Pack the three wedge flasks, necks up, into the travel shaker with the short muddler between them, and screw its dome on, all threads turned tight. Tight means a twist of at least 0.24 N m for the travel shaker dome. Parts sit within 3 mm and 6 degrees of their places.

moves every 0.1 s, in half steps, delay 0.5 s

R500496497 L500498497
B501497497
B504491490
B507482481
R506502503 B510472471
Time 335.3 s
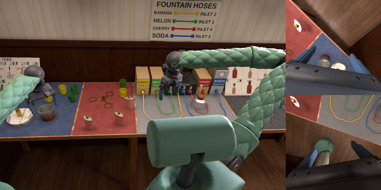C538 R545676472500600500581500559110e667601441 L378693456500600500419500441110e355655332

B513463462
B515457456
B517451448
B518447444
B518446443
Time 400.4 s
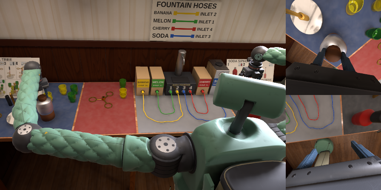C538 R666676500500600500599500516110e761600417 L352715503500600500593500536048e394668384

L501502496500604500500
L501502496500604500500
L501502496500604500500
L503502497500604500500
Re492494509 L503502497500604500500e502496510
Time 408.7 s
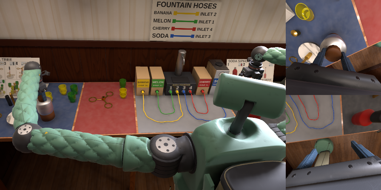C538 R666676500500600500599500516110e761600417 L352715503500600500563500423048e394668384

L500506497500598500500
L500504497501580501500
L499500499500546500500
L499496499
hold
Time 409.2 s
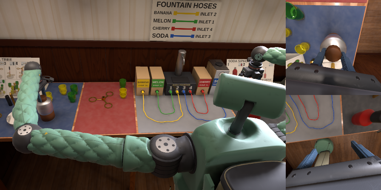C538 R666676500500600500599500516110e760600417 L352715503500600500466500406048e394668384

hold
hold
L503494497500500500500
hold
hold
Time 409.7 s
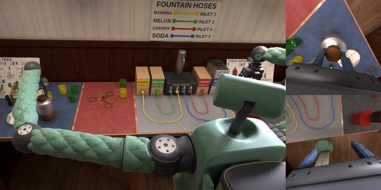C538 R666676500500600500599500516110e760600417 L352715503501600500427500432048e394668384

hold
L504494499500500500510
hold
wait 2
L501496499501488501500
L501498499501460501500
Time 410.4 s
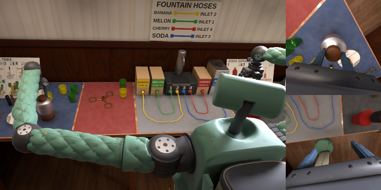C538 R666675500500600500599500516110e761600417 L352715503500600500427500432048e394668384

L503500497500430500500
L503498497500406500500
L501498499500394500500
L503496497500390500500
L503496497500392500500
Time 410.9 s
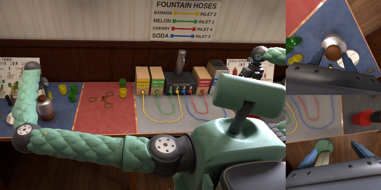C538 R666676500500600500599500516110e761600417 L352715503500600500436500423058e394668383

L503496497501392501500e500498511
L501496499501390501500
L501496499500390500500
L503496497500390500500
L504496499500392500500
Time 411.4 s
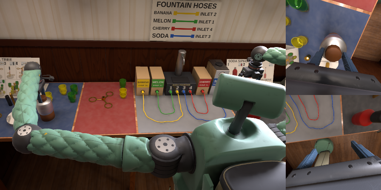C538 R666676500500600500599500516110e761600417 L352715503500600500527500404058e394669383

L503496497500390500500e500498511
L501496499500388500500
L501494499501390501500
L504496499500392500500
L503496497500390500500
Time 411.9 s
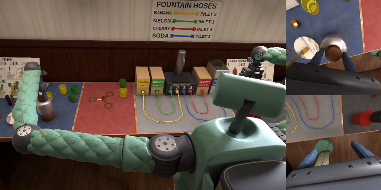C538 R666676500500600500599500516110e761600417 L352716503500600500596500473058e394669383

L503496500500390500500e500498514
L501494499500390500500
L503494497500392500500
L503496497500390500500
L503496497500392500500
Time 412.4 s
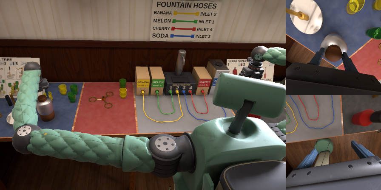C538 R666676500500600500599500516110e761600417 L352716503500600500572500569058e394669383

L503496500500394500500
L503496500500408500500e500498514
L503496497500432500500
L503494497500464500500
hold
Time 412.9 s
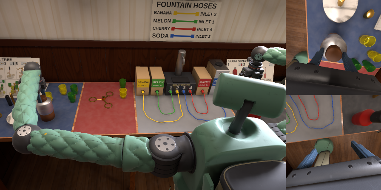C538 R666675500500600500599500516110e761600417 L352716503500600500477500597058e394669383

hold
L501496499500502500460
L503496500500502500460
L503494500501500501460
L504496499501500501490
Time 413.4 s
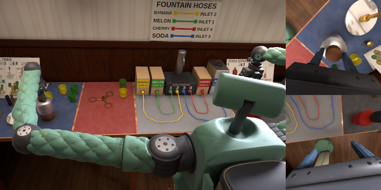C538 R666675500500600500599500516110e761600417 L352716503500600500432500573058e394669383

L501500499500500500490
L501504499500506500490
L504504499501532501500
L503504500500564500500
L501504499500590500500
L503504497501604501500
